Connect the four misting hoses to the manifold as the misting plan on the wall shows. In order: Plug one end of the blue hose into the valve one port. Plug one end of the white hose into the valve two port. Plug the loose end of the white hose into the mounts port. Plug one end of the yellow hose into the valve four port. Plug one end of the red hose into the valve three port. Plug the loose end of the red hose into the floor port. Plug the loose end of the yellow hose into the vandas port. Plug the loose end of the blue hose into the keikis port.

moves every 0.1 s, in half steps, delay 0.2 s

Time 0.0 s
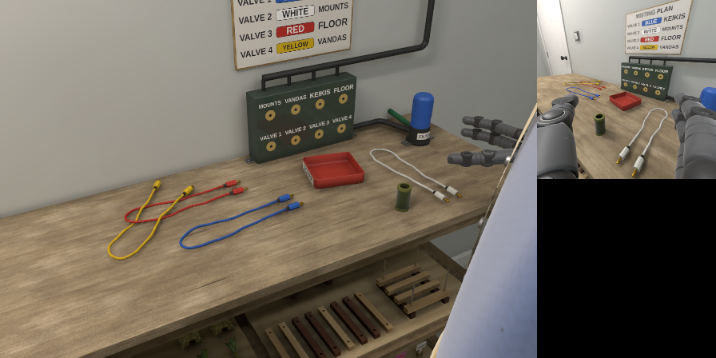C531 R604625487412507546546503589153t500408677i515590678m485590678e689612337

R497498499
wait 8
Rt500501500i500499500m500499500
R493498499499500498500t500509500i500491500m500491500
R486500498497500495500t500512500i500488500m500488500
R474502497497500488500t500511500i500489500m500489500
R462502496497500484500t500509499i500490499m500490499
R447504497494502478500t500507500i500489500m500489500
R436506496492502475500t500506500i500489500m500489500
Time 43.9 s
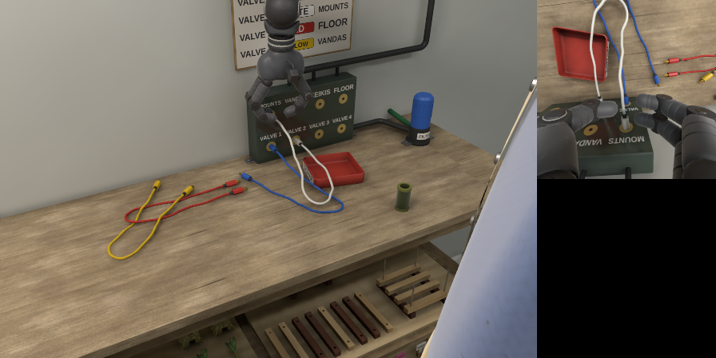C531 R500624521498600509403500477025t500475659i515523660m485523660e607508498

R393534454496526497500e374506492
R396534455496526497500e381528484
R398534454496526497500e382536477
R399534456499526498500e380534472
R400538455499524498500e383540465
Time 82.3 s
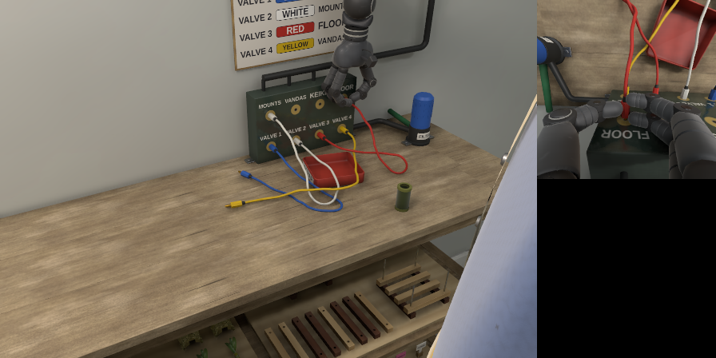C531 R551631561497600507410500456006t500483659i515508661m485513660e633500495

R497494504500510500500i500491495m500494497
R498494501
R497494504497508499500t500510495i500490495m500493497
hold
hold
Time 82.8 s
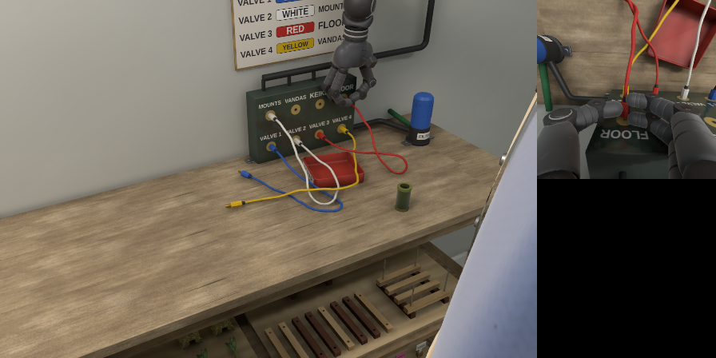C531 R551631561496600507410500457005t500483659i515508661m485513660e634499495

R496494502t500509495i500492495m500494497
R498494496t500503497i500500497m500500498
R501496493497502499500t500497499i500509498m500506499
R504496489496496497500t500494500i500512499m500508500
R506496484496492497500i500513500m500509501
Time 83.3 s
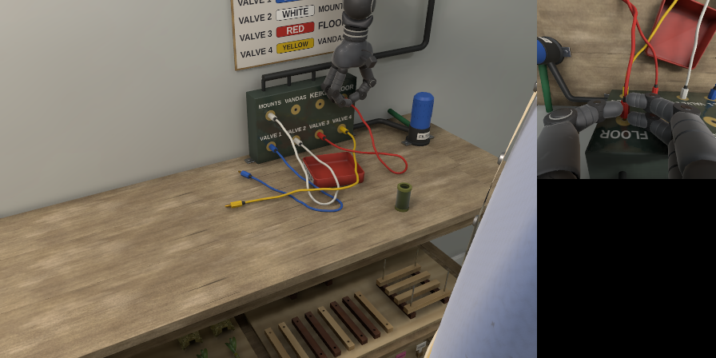C531 R551631560496600507409500458006t500483659i515509661m485513660e635499495

R506496484496492497500t500496500i500507500
R506496488499496498500m500502500
R502496495500498500500
hold
R501498497t500506500i500496500m500496500
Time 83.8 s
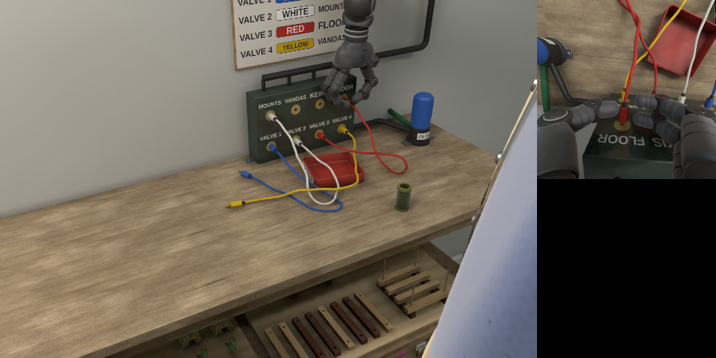C531 R552631558498600505412500452022t500477659i515521660m485521660e635499494

Ri500495500m500495500
Rm500495500
Rt500504500i500495500m500495500
Rt500498500i500495500m500495500
Ri500495500m500495500
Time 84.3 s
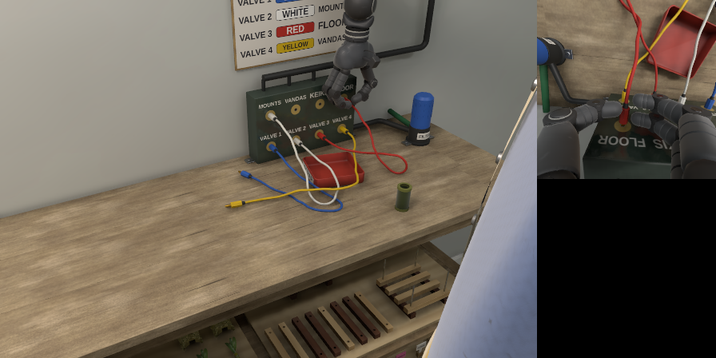C531 R552631558497600505412500452012t500482659i515517660m485517660e635499494

Ri500495500m500495500
Ri500495500m500495500
R501496497i500495500m500500499
Rt500503499i500499499m500498499
Rt500510495i500495496m500493495
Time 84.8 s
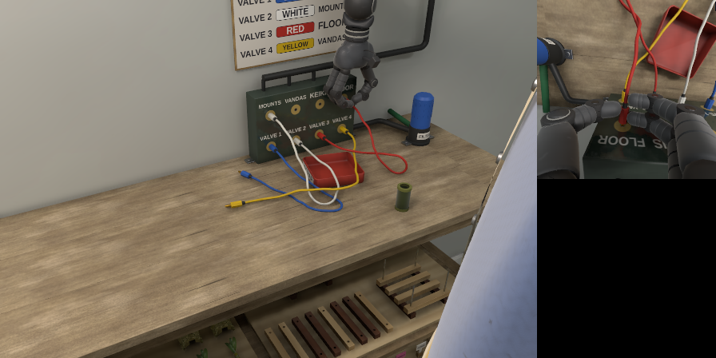C531 R552631558497600505412500452008t500480659i515510660m485511661e635499494

Rt500518490i500490493m500486492
Rt500522485i500485490m500481488
Ri500489493
Rt500522485i500492496m500475485
Rt500521487m500474484
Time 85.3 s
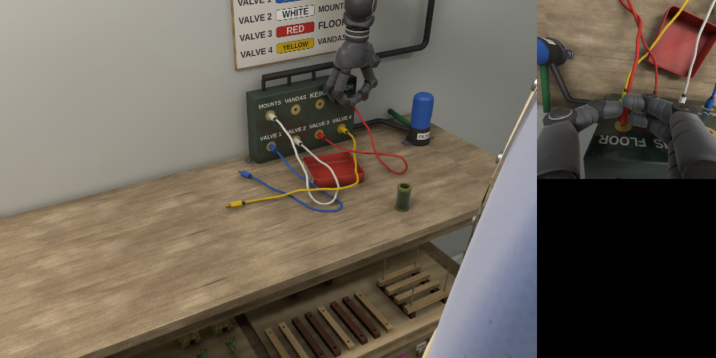C531 R553631558497600505412500452000t500485658i515499653m485514662e635499494

Ri500493497m500473483
Ri500492496m500472482
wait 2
R497496499t500522486m500471481
R496496500500498500500
R494494505500496500500
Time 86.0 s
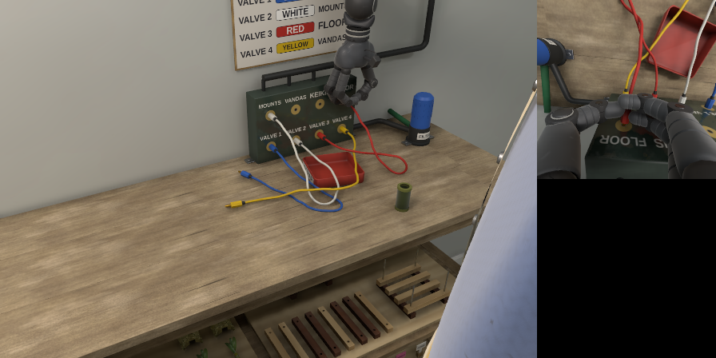C531 R553631558497600505412500452000t500486658i515497654m485514663e635499494

R494496510i500492495m500470479
R491496513500496500500
R489496519
R488494521502498499500t500523483i500491494m500473484
R490494516502498499500
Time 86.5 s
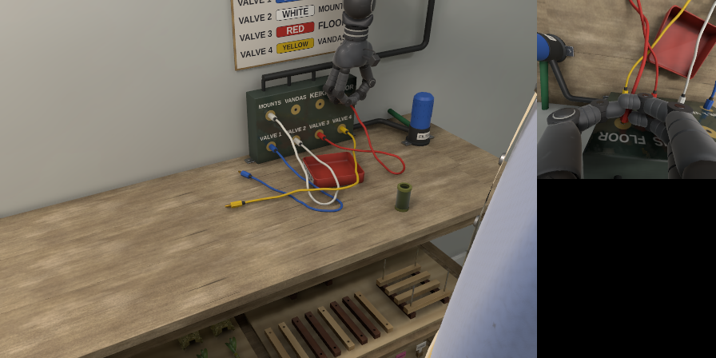C531 R552631560497600504414500449000t500487660i515497655m485513662e632499495

R490492516
hold
R495494504501504502500
R499494494
R501494493
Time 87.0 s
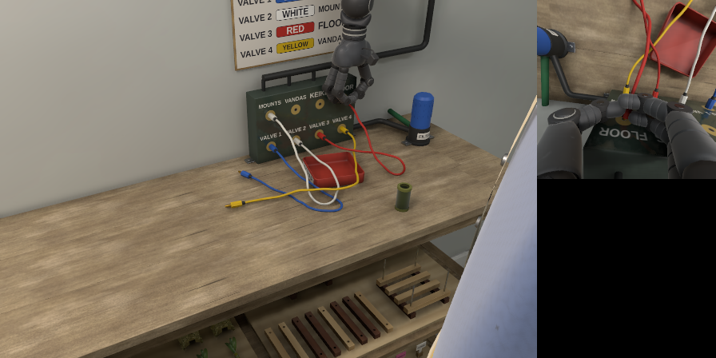C531 R551631561498600504414500449000t500487660i515497655m485514663e631499495

R499494494500502500500t500524482i500490494m500472484
hold
hold
Rt500513491i500495496m500485492
R498496496t500500499i500500499m500500499
Rt500499500i500502500m500502500
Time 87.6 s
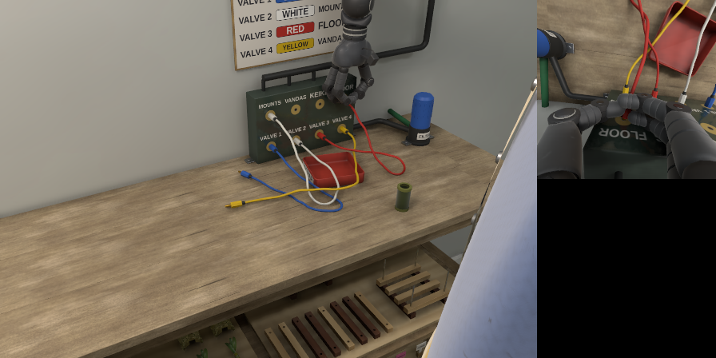C531 R551630561498600504414500449000t500487661i515496656m485513663e633499495

Rt500498500i500504500m500503500
Rt500497500i500505500m500504500
Rt500493499i500514501m500507499
Rt500485498i500522502m500512497
Rt500490499i500527504m500508498
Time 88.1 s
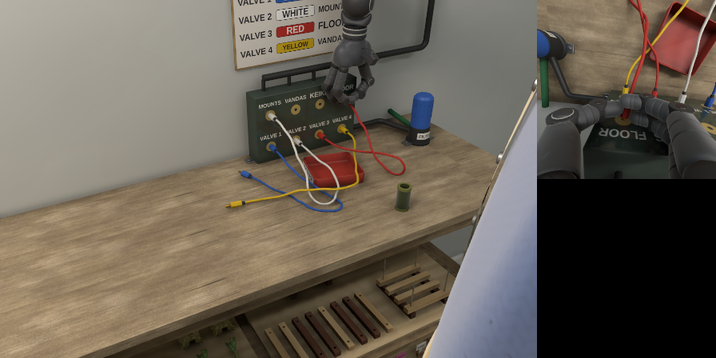C531 R551630561497600504414500450004t500483660i515501655m485517663e633499495

Rt500495499i500524504m500504498
Ri500513502
Rt500502499i500501501
Rt500501500i500496501
hold
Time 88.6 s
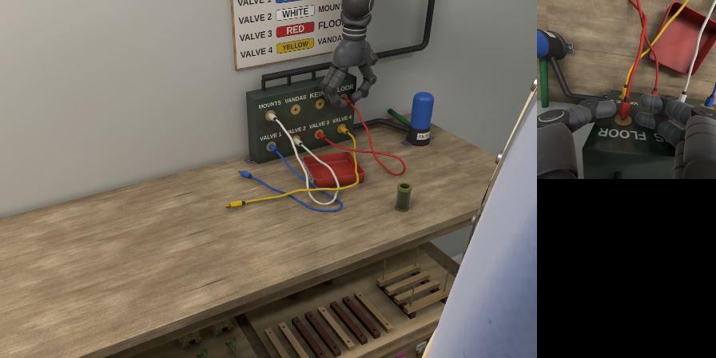C531 R551630561498600504413500450031t500474659i515529660m485524660e633499495

Ri500497500
R501498493
R503500488
R504500485
hold
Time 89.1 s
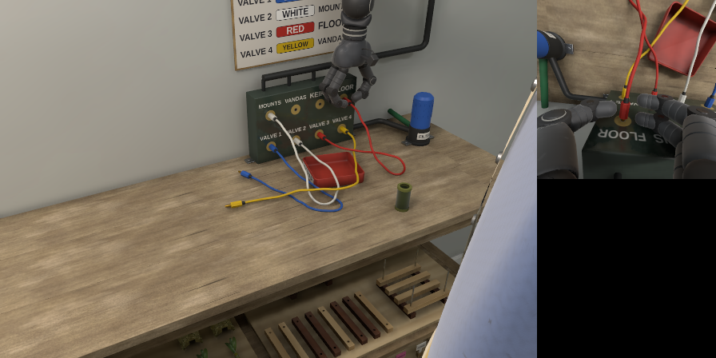C531 R551631560498600504413500450028t500474659i515524660m485524660e633499495

hold
R500496496
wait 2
R502496495505508502500t500503500i500497500m500497500
R504496494509514505500t500503499i500498499m500497499
R504496494509514505500t500503500i500498500m500497500e521500497
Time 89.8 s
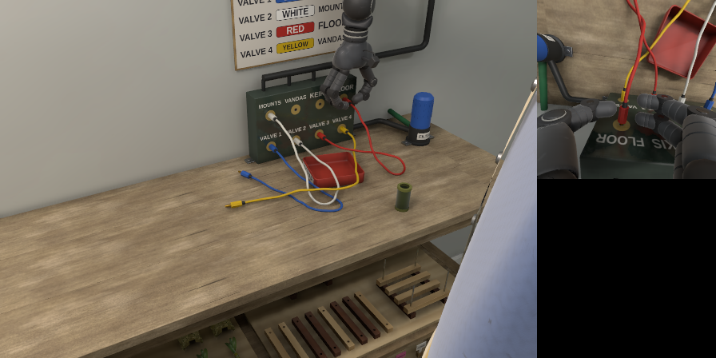C531 R552631559497600506412500452027t500474659i515524660m485524660e635499494

R501496493507512505500t500503498i500497499m500497499
Rt500501500i500499500m500499500
Rt500502499i500497499m500497499
Rt500499501i500501501m500501501
Rt500504501i500496501m500496501
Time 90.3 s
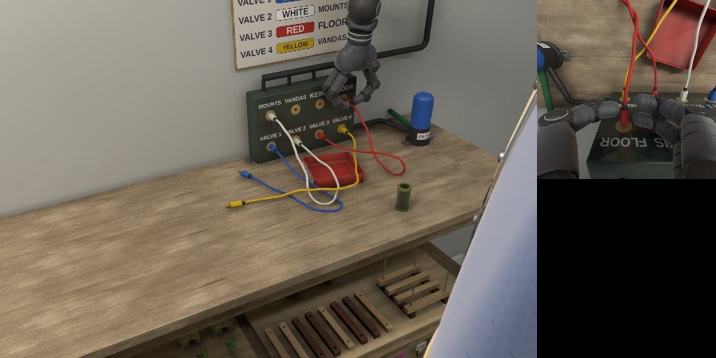C531 R552631558495599511409500459020t500478658i515521659m485521660e640499493

Ri500496501m500496501
Rt500504500i500495500m500495500
Rt500504500i500495500m500494500
Rt500504500i500495500m500495500
Ri500495500m500495500
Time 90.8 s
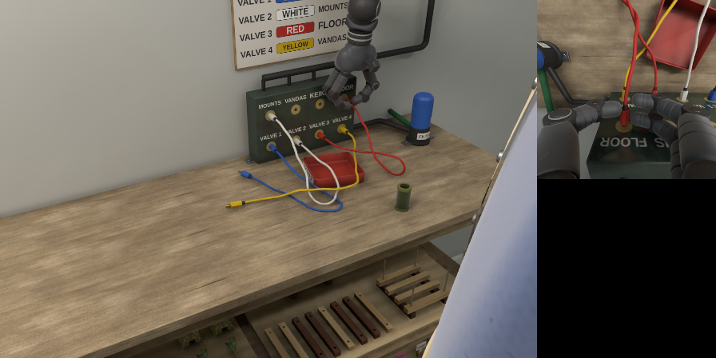C531 R552631558495599511409499459011t500482659i515516660m485515660e640499493

Rt500498500i500495500m500499500
Ri500495500m500500499
Rt500501499i500500499m500498499
Rt500506497i500498498m500495497
R501496497
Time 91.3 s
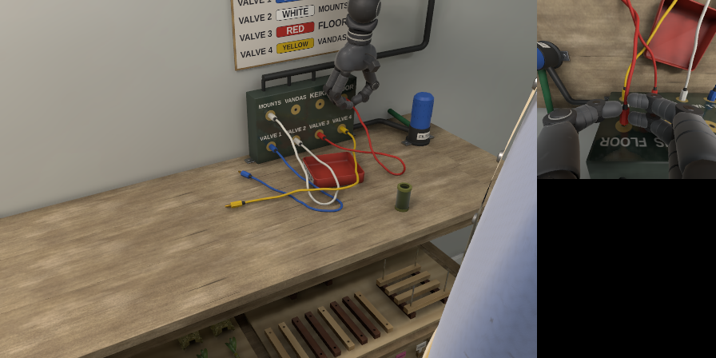C531 R552631558495599511409499459007t500482659i515510660m485513660e640499493

Rt500504498i500499499m500496498
Rt500504498
Ri500498499m500495498
Rt500505497
hold
Rt500506497i500497499m500494498
hold
R501496497499498498500t500507496m500493497
R501494497496496497500t500508496i500496498m500492496
R501494497494494496500
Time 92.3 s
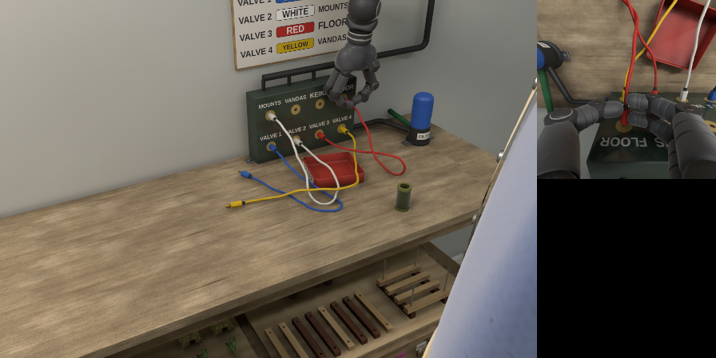C531 R552631558495599511409500459005t500484659i515509659m485513661e639499493

R501494497494494496500t500509495i500495498m500491496
R501496497494496496500t500510495
Rt500510494i500495497m500490495
R501496497499498498500
Rt500511493i500494496m500489495
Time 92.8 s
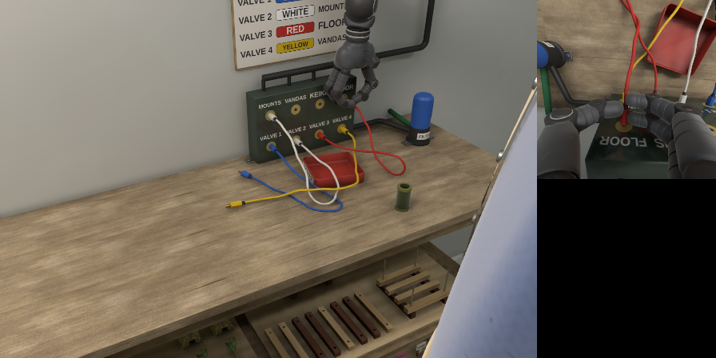C531 R552631558497600505411500455004t500484659i515508660m485513661e636499494

Rt500512493i500493496
R501496497
hold
Rt500513492i500493496m500487494
R499496498
Rt500514492
R497494504500498500500
R495494509
R493496512500496500500
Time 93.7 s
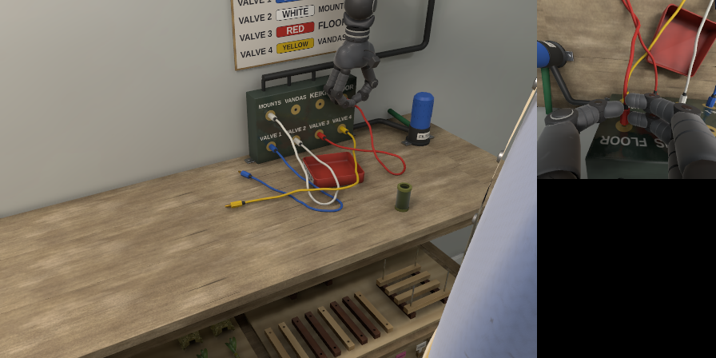C531 R553630558498600505411500454003t500485659i515507659m485513661e635499494

R490496516i500492495m500486493
R487494520501496502500
R485496520
R487496520
R487496520
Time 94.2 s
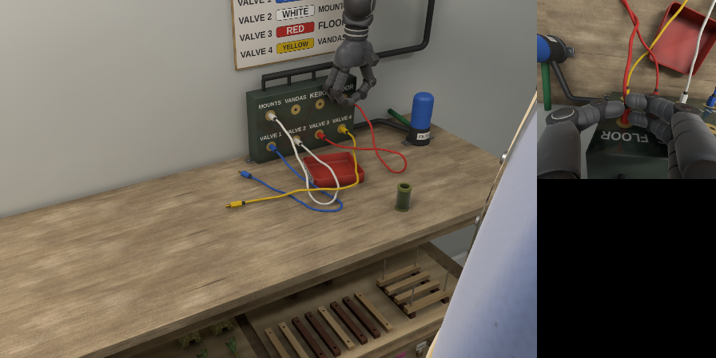C531 R552630560498600505413500452003t500485659i515507659m485513661e632499495

R491496513
R495496503500502500500
R496496497
R496496497
hold
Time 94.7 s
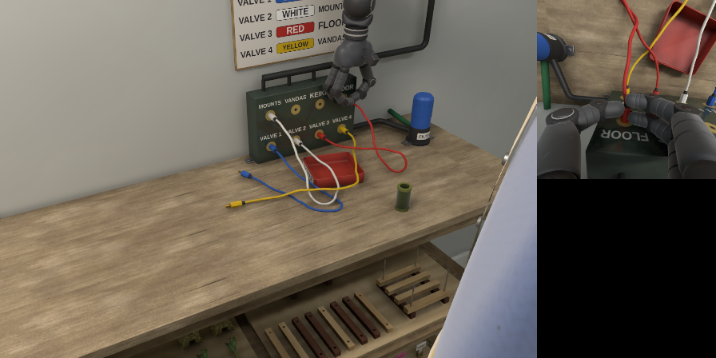C531 R552630560498600505412500452003t500485659i515507659m485513661e633499495

hold
R496496495
R497496495
Rt500508494i500498497m500492495
Rt500498499i500508500m500502498
Rt500491501i500515501m500509499
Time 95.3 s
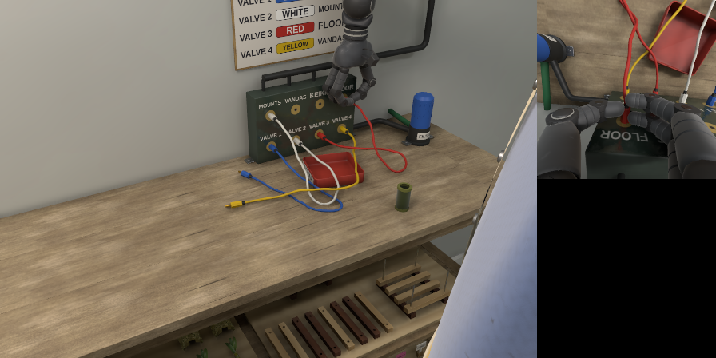C531 R552630560498600505412500452003t500485659i515507659m485513661e633499495

Rt500490501i500515501m500511499
R500496496t500490501
Rt500496499i500504500m500504500
Rt500500499
hold
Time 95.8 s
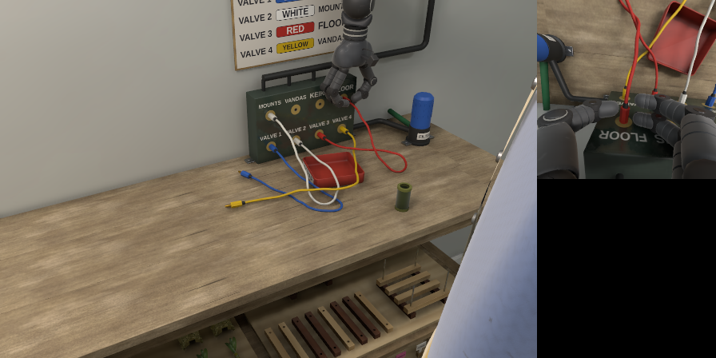C531 R552631560498600504412500452026t500475660i515523660m485523660e633499495

R502494495
R506486486
R511476472
R517462456
R514456442500496500500e543486488
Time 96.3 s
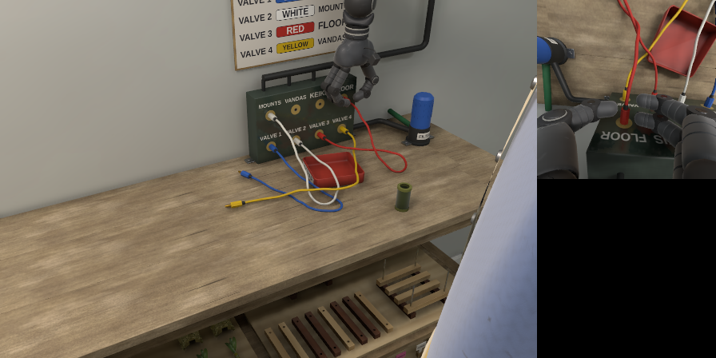C531 R554627556498600505412500452025t500476659i515523660m485523660e637498494

R487466431500482500500e515486495
R450484424499466498500e480490505
R429500428499458498500e457496512
R419508433499456498500e447500515
R413506431497452499500e436498515
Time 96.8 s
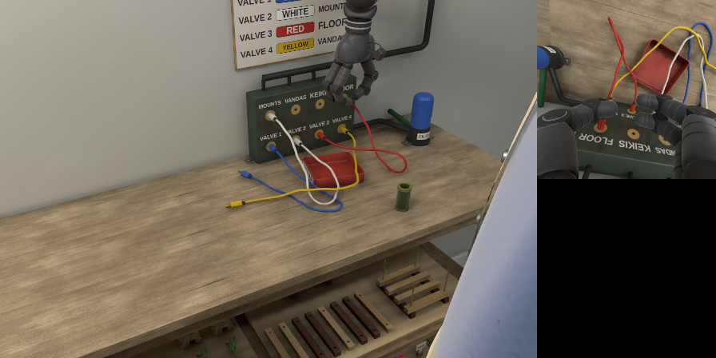C531 R546622539497600505425501434025t500476659i515523660m485523660e640495493

R411504425497450499500e427498515
R407498423500450500500e426494513
R407496423500448500500e426492512
R407496423498448501500e420494510
R406500425498448501500e415498508
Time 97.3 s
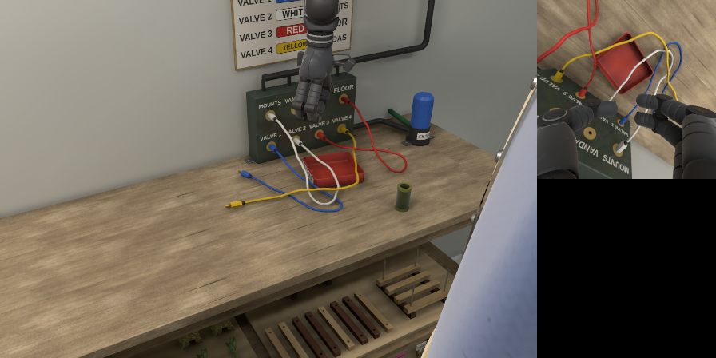C531 R518624517497600502469501405025t500476659i515523660m485523660e620492497

R409512426498450501500e411500505
R409526426499450503500e408508502
R419538433501454502500e413518500
R427548440501460502500e414524497
R436560446499464503500
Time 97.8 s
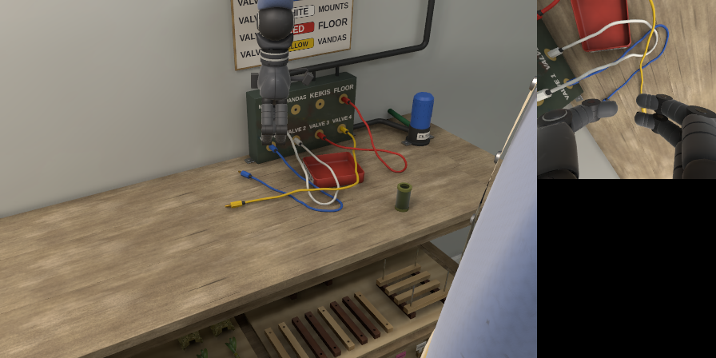C531 R496630500496600500512501401025t500476659i515523660m485523660e595492497

R443560452499468503500
R455560462501474502500
R466554472501482502500
R484540485501492502500
R497530493e486522498
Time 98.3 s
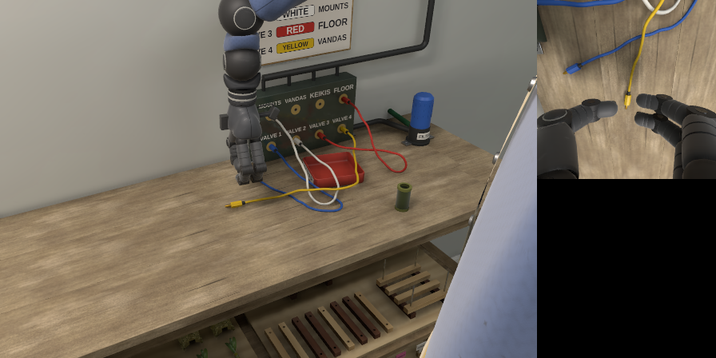C531 R481648488496600498539500408025t500476659i515523660m485523660e576501495

R501512497e493508499
hold
hold
hold
R501512497500498500500
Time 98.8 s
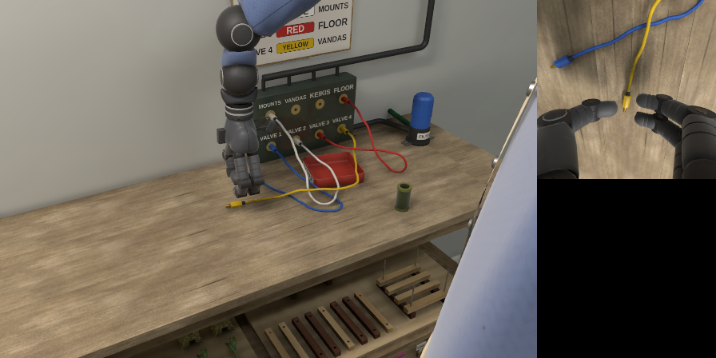C531 R481651488495600499539501408025t500476659i515523660m485523660e575503495

R502528495500496500500
R504538494501496502500
R505538496e502544499
R503532496e504544498
R501522497500500500500t500505500i500496500m500496500e501536497
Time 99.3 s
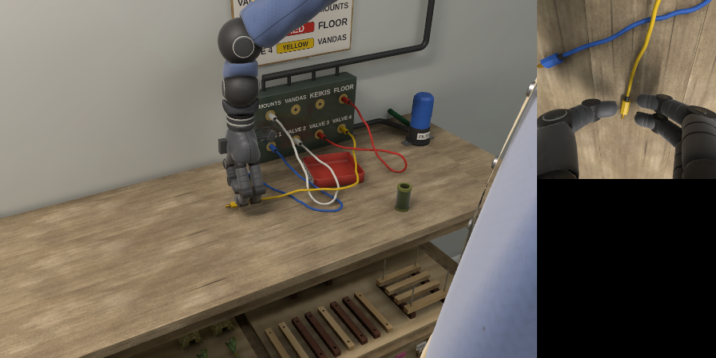C531 R481660487495600498542501409025t500476659i515523660m485523660e574509495

R501512497i500495500m500495500e499526498
R500504496t500505500
Rt500503500i500495500m500495500
R499498498t500503500i500495500m500495500
Rt500503500i500495500m500495500
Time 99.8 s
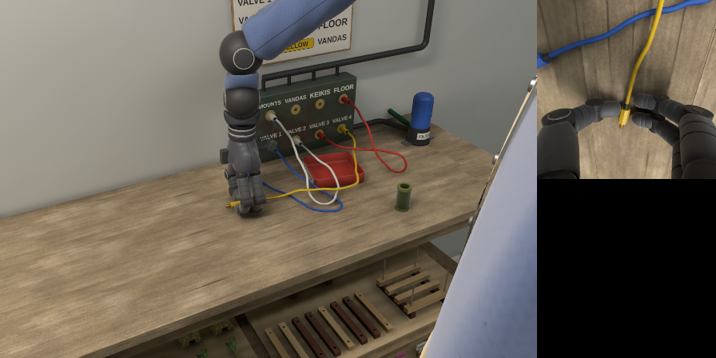C531 R481663487495600498542501409015t500481659i515518660m485518660e575514495

R501498497t500503499i500495500m500495500
R501496497t500499499i500496500m500495500
R501496497i500495500m500501500
R501496497i500495500
Ri500495500
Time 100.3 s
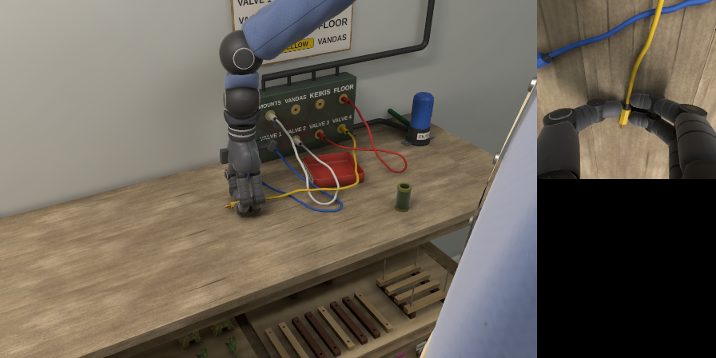C531 R481663487495600498542501409010t500481659i515513660m485513661e575514495

R501494497i500495500
Ri500494500
Ri500494499
Rt500501500i500499499m500499500
Rt500506498i500496497m500496498
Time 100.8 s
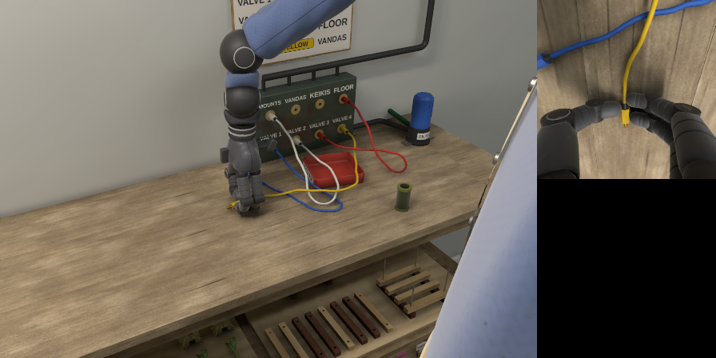C531 R481663487495600498542501409008t500481658i515507661m485516660e575513495

Rt500509497i500494496m500493497
Rt500510495i500492495m500492496
R498490496
R498474496500502500500t500509495i500492495m500492496
R501454497500506500500t500509496
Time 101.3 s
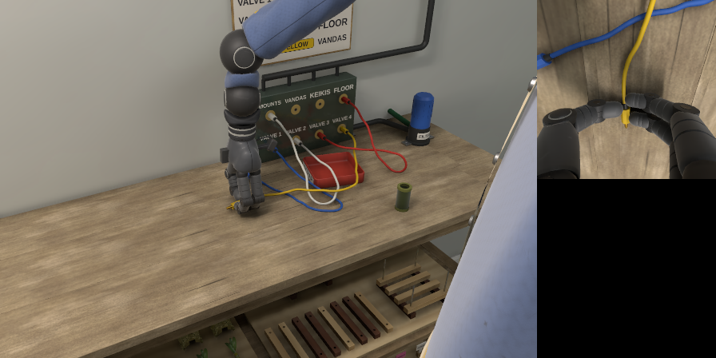C531 R481662487495600498542501409005t500483658i515507660m485515660e575513495

R501432497502512499500
R501414497502518499500t500509496i500491495m500491496
R502400499502526499500t500510495i500490494m500490495e522454505
R510398506502532499500t500511494i500489494m500489495e529452506
R520398519500538500500
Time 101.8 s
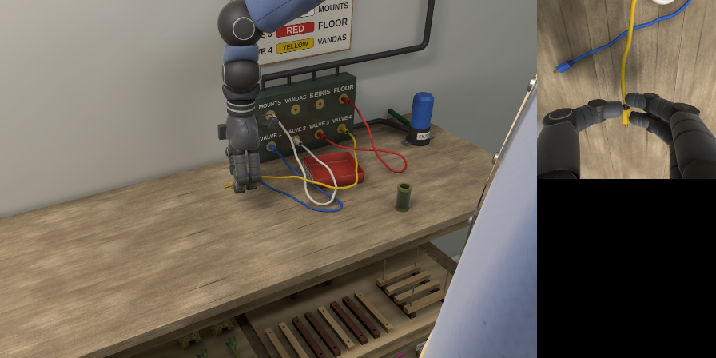C531 R482643487494600500528502404004t500484658i515507660m485515660e581504496

R537410535500544500500
R553432550502550499500t500512494e560472504
R565454562503556501500
R577472572504564503500
R585486579504570503500
